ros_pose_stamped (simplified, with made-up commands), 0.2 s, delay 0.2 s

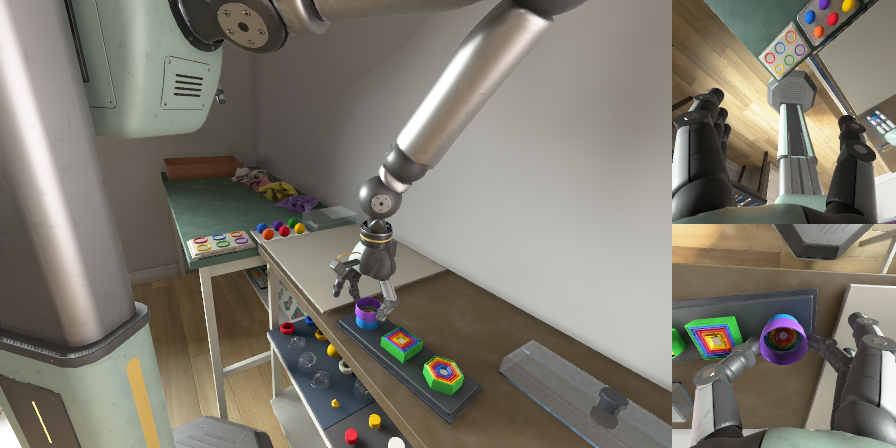R 152 -421 54, 2 1 -100, 61 79 2, 49, tips 0 -35 144, 23 78 145, 0 32 146, -23 78 145. L 394 115 441, 0 0 -100, 0 -100 0, 126, tips 0 76 145, 23 -74 147, 0 -74 147, -23 -74 147. Camera -372 -467 435, 91 21 -36, 24 -97 4
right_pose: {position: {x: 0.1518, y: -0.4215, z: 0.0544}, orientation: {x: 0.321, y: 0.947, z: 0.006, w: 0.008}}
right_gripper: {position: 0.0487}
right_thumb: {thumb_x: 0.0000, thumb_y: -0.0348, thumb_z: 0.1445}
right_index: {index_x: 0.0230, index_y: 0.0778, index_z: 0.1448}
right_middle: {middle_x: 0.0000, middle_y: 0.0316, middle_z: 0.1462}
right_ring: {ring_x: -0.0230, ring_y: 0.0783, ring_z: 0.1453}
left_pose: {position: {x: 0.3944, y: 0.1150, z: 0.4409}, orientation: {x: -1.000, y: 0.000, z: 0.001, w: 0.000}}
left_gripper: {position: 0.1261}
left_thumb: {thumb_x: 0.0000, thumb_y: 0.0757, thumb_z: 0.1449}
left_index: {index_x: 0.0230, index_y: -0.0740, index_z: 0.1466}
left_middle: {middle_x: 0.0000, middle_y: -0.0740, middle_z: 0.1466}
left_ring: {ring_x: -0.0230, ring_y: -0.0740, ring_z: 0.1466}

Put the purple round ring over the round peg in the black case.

right_pose: {position: {x: 0.1518, y: -0.4214, z: 0.0352}, orientation: {x: 0.320, y: 0.947, z: 0.006, w: 0.009}}
right_gripper: {position: 0.0342}
right_thumb: {thumb_x: 0.0000, thumb_y: -0.0254, thumb_z: 0.1427}
right_index: {index_x: 0.0230, index_y: 0.0774, index_z: 0.1450}
right_middle: {middle_x: 0.0000, middle_y: 0.0191, middle_z: 0.1434}
right_ring: {ring_x: -0.0230, ring_y: 0.0788, ring_z: 0.1450}
left_pose: {position: {x: 0.3944, y: 0.1149, z: 0.4409}, orientation: {x: -1.000, y: 0.000, z: 0.002, w: 0.001}}
